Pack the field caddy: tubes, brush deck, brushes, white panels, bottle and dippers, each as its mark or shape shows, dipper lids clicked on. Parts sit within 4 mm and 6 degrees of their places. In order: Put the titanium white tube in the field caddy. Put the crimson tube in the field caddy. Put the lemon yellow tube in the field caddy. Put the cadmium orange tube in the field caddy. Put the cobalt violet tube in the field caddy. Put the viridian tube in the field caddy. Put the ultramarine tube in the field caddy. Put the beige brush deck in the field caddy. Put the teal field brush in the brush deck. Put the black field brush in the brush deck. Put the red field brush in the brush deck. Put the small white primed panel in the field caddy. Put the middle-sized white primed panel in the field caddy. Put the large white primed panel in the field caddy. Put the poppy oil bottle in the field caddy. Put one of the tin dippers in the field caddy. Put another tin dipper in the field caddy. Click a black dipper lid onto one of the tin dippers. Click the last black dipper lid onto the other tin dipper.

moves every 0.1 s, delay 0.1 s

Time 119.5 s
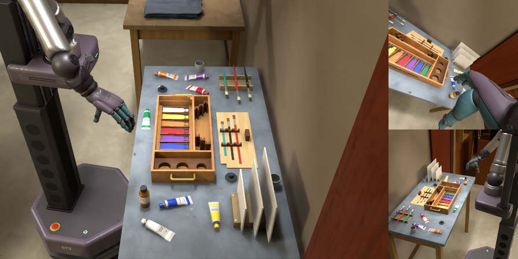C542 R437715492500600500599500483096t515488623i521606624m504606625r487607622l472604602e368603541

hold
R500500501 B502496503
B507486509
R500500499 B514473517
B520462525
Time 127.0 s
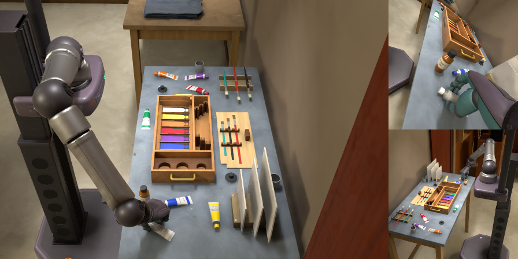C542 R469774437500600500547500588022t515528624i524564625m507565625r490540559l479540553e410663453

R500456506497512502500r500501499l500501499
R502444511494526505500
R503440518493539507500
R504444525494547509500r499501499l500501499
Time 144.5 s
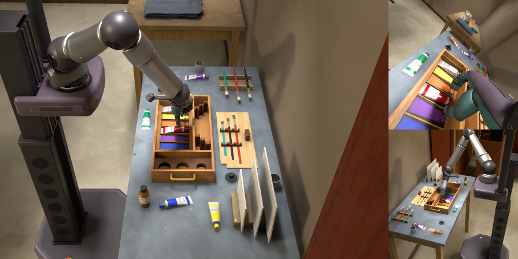C542 R487757547504600499505500600047t515516625i523578625m506578626r490540566l479539559e448632490

R521490428501529501500
R523496423501531500500
R523499422501532500500
R523500422501532500500
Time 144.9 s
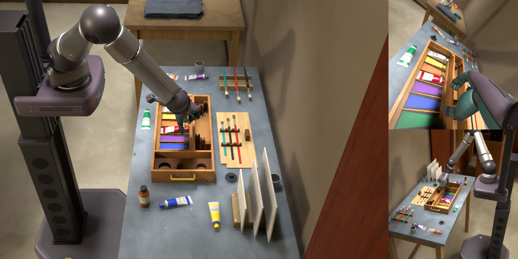C542 R494751526503600500534499594047t515516625i523578625m506578626r490540566l479539559e438627484

R523500422501532501500
R523500422501532501500e491507487
R523500422500532501500e495507490
R523499422500532500500e498508492
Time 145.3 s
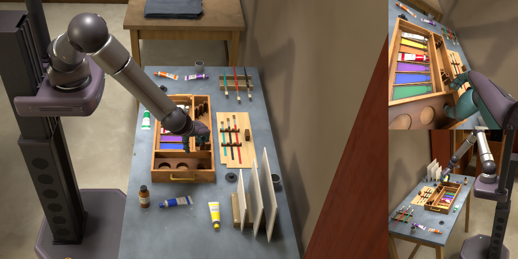C542 R502751500502600500566499575047t515516625i523578625m506578626r490540566l479539559e432630478

R523499422500532500500
R523499422500532500500
R523500423500532500500
R523504424500531500500
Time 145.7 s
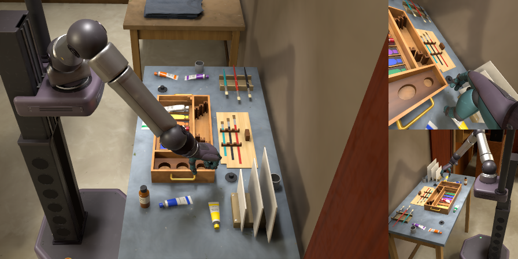C542 R510751473501600501589499546047t515516625i523578625m506578626r490540566l479539559e432633475

R521518431499528501500
R518533441499524501500
R512542461499516500500
R506540479499509500500
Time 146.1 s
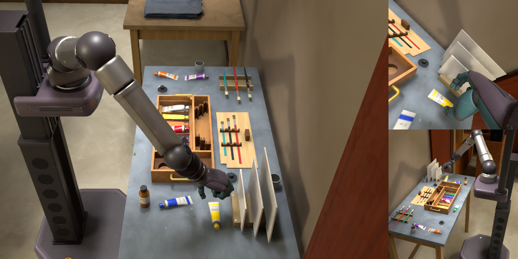C542 R517756449500600501599500514047t515516625i523578625m506578626r490540566l479539559e438641473

R501528492499504499500
hold
hold
hold
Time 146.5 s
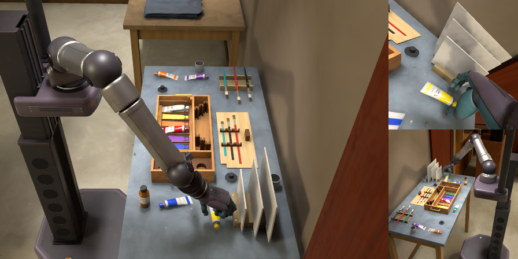C542 R519767444500600500600500506047t515516625i523578625m506578626r490540566l479539559e440651469

R499500502500500500500
hold
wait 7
R499509502t500507500i500495500m500494500
R499519502
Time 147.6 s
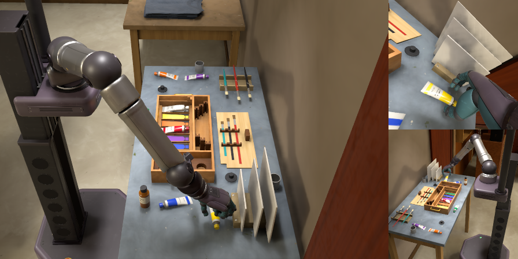C542 R519767444500600500600500506047t515516625i523578625m506578626r490540566l479539559e440651469

R499521501t500507500i500495500m500494500
R500514500t500505500i500495500m500494500
R500506501t500505500i500495500m500494500
Rt500504500i500495500m500494500
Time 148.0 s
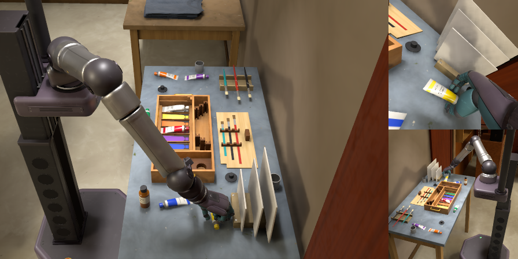C542 R519773444500600500600500506033t515524625i523572625m506571626r490540566l479539559e440656467

Rt500505500i500495500m500494500
Rt500505500i500495500m500494500
Rt500501499i500499500m500498499
Rt500508498i500498499m500497498r500500499
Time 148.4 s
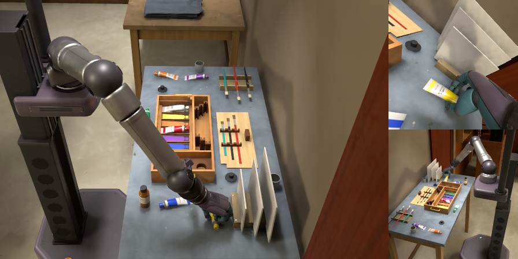C542 R519774444500600500600500506024t515526625i524566626m506565626r490540566l479539559e440656467

Rt501515496i499495498m500494497r500500497l500500498
Rt502520495i499492498m500491497
Rt502518495r500500497l501500497
Rr500500497
Ri499491498m500490496l501501498
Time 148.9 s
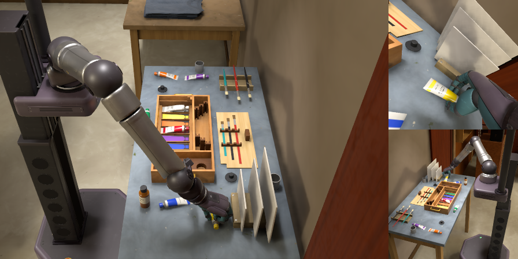C542 R519774444500600500600500506022t515528625i523566625m506565626r490540563l479539557e440656467

Rr500500497l500500498
hold
Rr500501497l500500498
R499491502
R498475505500499500500
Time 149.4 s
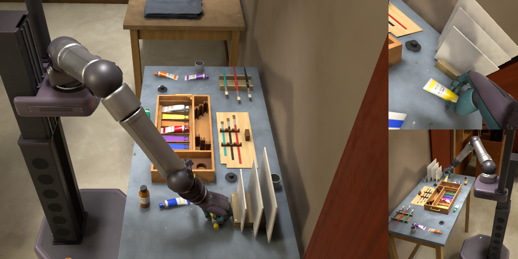C542 R519774444500600500600500506022t516528625i524566626m507565626r490540559l479540553e440656467

R496458514500496500500r500501498l500501498e497463514
R492446528500490500500
R488442543500485499500
R485443553500482498500r499501499l500501499
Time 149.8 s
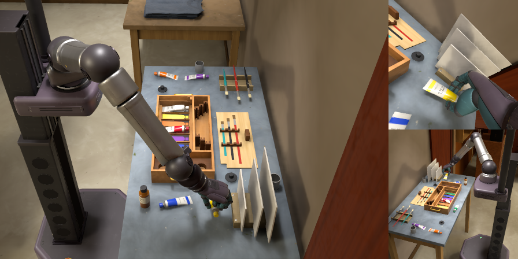C542 R518761450501600500599499512022t516528625i524566626m507565626r490542557l478541551e439646470

R482451561500479498500
R481460568500476498500
R480473573500474498500
R479484577500473498500e488479513
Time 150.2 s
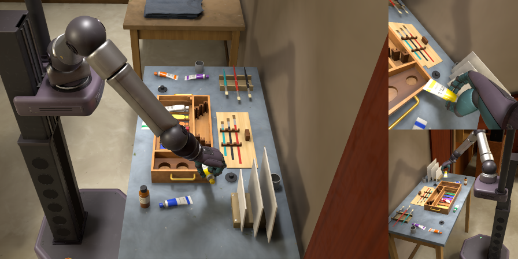C542 R513745470503600500593497536022t516528625i524566626m507565626r490542556l478542551e431631476

R478492578500473498500
R478496579499472498500
R478498579499472497500
R477499580499472497500
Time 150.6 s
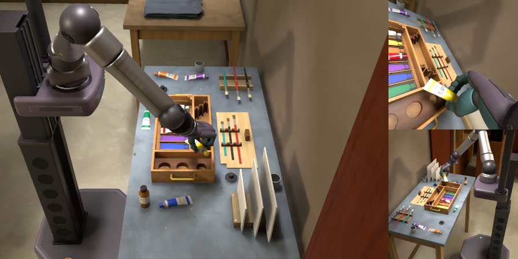C542 R506742496505600500577496563022t516528625i524566626m507565626r490542556l478542551e428625480

R477499579499472497500
R477499579499472497500
R478499579499472497500e517496515
R478499579498472497500e522497519
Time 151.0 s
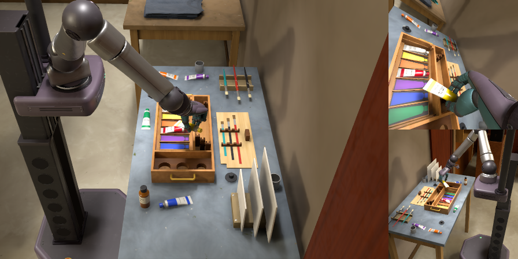C542 R499742522509600501553495585022t516528625i524566626m507565626r490542556l478542551e429623482

R478500579498473497500e526497523
R478501579498473497500e529499525
R478507577498473498500e534505526
R479517573497474498500e541515526
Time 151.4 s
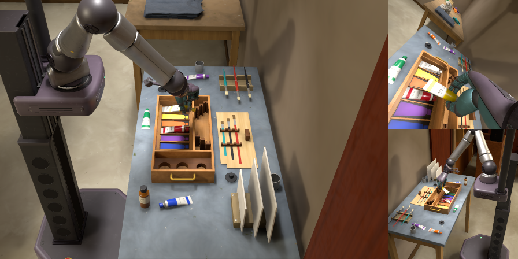C542 R492743548512599501524496597022t516528625i524566626m507565626r490542556l478542551e437622489

R482526563498478498500e544522523
R486529548498483498500
R490524531499489498500
R493514516
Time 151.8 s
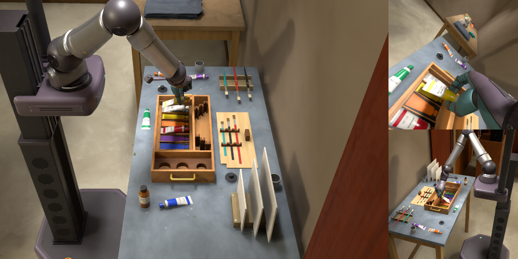C542 R487751568513599501499499600022t516528625i524566626m507565626r490542556l478542551e451628498

R496506506
hold
hold
hold
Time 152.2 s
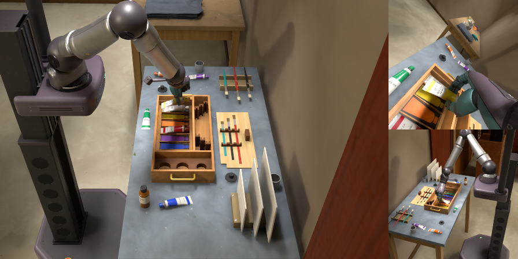C542 R486754571514599502496499600022t516528625i524566626m507564626r490542556l478542551e455631499

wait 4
R499500498
hold
hold
hold
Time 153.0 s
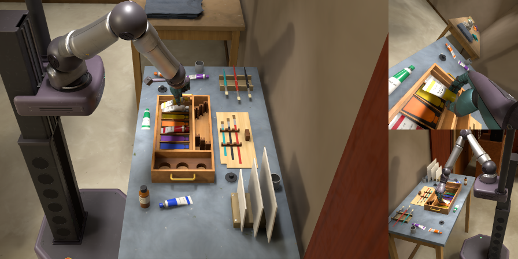C542 R486754571514599502496499600022t516528625i524566626m507564626r490542556l478542551e455631499

hold
R501511499500501503500
R502522499500501505500
R502533499
R501536500
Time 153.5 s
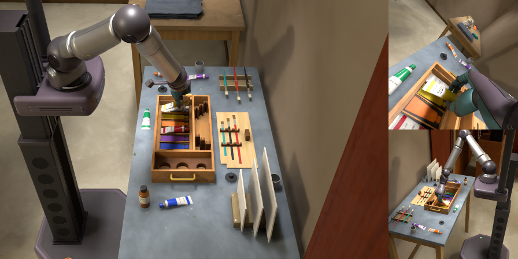C542 R487758571511599502497499600022t516528625i524566626m507564626r490542556l478542551e457634499

R500531499
R499521499
R499511499
hold
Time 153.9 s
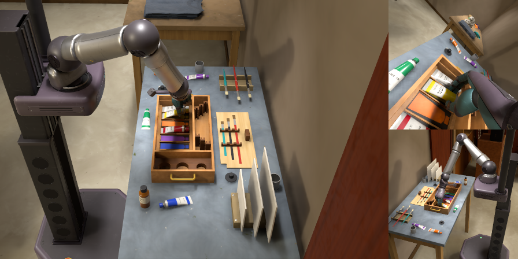C542 R487768570510600502497499600022t516528625i524566626m507564626r490542556l478542551e463644498

hold
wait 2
Rt500509498i500496499m499495499
Rt501500500i500499500m500499500
Rt500498500i500502500m500502500
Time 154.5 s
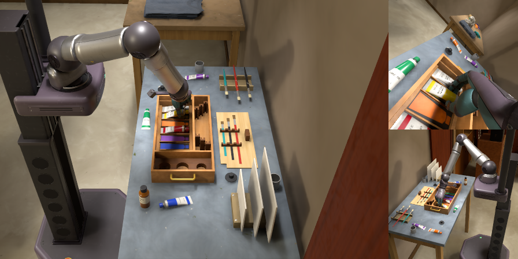C542 R487769570510599502497499600022t516528625i524566626m507565626r490542556l478542551e463645497

Rt500497500i500503500m500503500
hold
Ri500501500m500502500
Rr500498503l500499501
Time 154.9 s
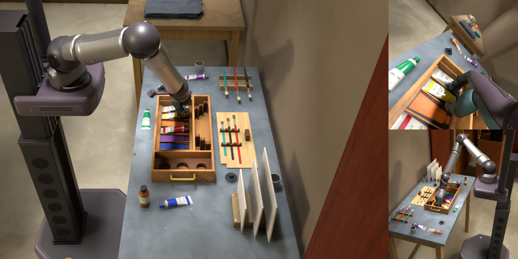C542 R487769570510599502497499600028t516525625i524569626m507567626r490542556l478542551e463645497

Rt500501500i500499500r500498506l501498505
Rr500499505l500498504
Rr500500503
Rt499500500r500500502l501499503
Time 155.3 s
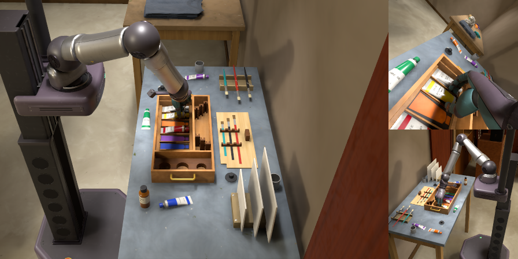C542 R487769570510599502497499600028t516525625i524568626m507568626r490540561l478540555e463645497

Rr500500502
Rr500500502
Rr500500502l500500502
R499497500t500495500i500505500m500505500r500500502
R497483500t500491500i500510500m500509500r500500502
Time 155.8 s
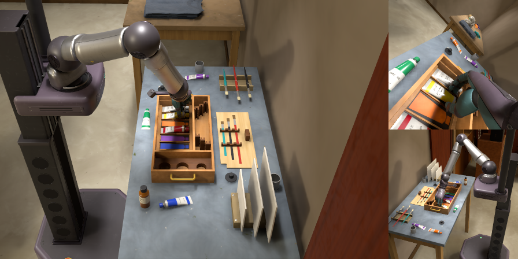C542 R487769570510599502497499600028t515525625i524568626m507569626r490540564l479539558e463645497

R495467503l500500501
R491460517500501501500
R486464535500502502500
R482476556500504503500
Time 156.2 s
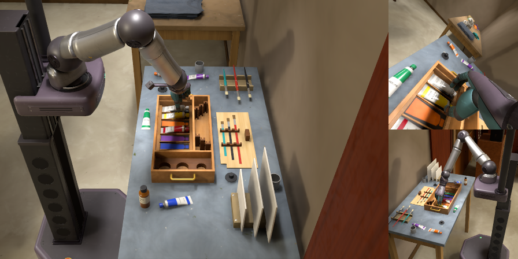C542 R485759573509600502498499600046t515517625i524578626m507577626r490540566l478538559e460637499

R479488571500504503500
R477495578500505503500
R476498581500505503500
R476499581500505503500
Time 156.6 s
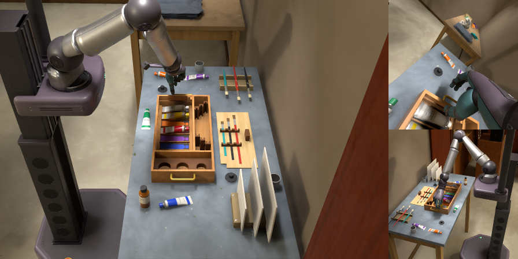C542 R479755596506600501503499600046t515516625i524578626m507577626r490540566l478539559e463633514

R476499582500505503500
R477499581500505503500
R477501581500505502500
R478509576500505502500
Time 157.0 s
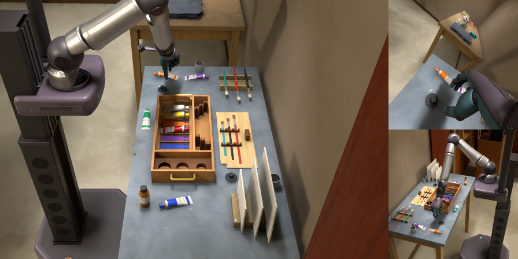C542 R471755623502600500508500600046t515516625i524578626m507577626r490540566l478539559e467633538

R479520568500504502500e500524565
R485530547e510537542
R491534526e517542520
R496526509501501500500e516533505
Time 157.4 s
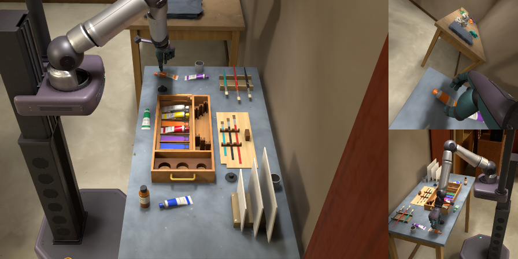C542 R465762645500600499513501599046t515516625i524578626m507577626r490540566l478539559e467639561

R498514502e510520500
Re504508499
hold
hold
